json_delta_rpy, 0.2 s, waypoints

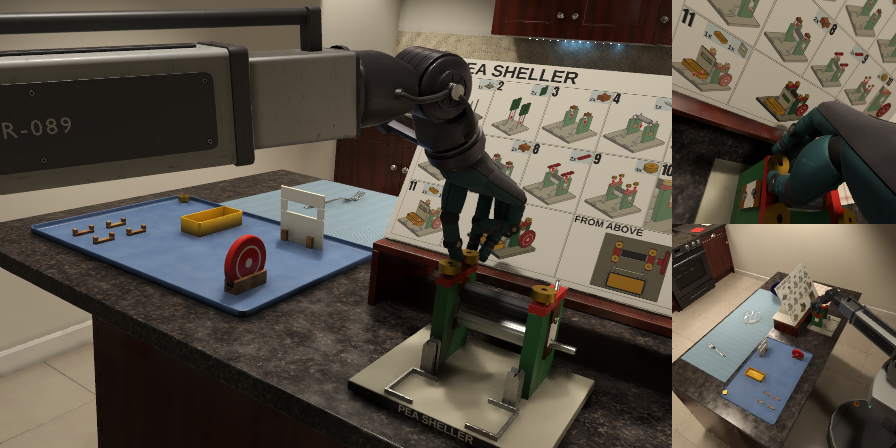R 708 -147 144, 1 1 -100, 98 -17 1, 18, tips 15 29 122, 24 62 123, 6 63 123, -9 31 78, -18 32 70. Base. Camera 89 -548 381, 67 69 -29, 73 -68 7

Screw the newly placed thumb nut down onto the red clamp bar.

{"arm": {"position": {"x": -0.7, "y": 0.4, "z": 0.2}, "rotation": {"roll": 0.0, "pitch": 0.0, "yaw": -0.5}, "grip": 0.02, "thumb": {"thumb_x": 3.0, "thumb_y": 29.0, "thumb_z": -13.0}, "index": {"index_x": -3.0, "index_y": -13.0, "index_z": -4.0}, "middle": {"middle_x": -1.0, "middle_y": -15.0, "middle_z": -7.0}, "ring": {"ring_x": 0.0, "ring_y": -0.8, "ring_z": -3.5}, "little": {"little_x": 1.7, "little_y": -0.9, "little_z": -3.2}}}
